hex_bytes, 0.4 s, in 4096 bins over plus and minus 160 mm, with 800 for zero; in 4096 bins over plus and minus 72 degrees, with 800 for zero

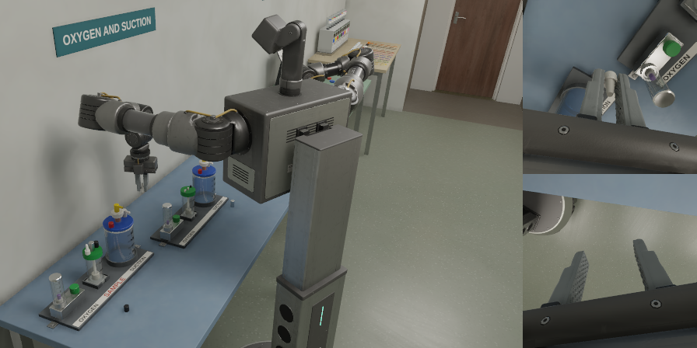R 196 768 1788, 0 100 0, 0 0 100, 52. L -392 852 1496, 0 100 0, 100 0 -1, 14. Base. Camera 1052, 3 46 89, 100 -6 0

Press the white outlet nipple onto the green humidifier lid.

80080080080080080086AAEDC5C7A0800800800FFF800800800
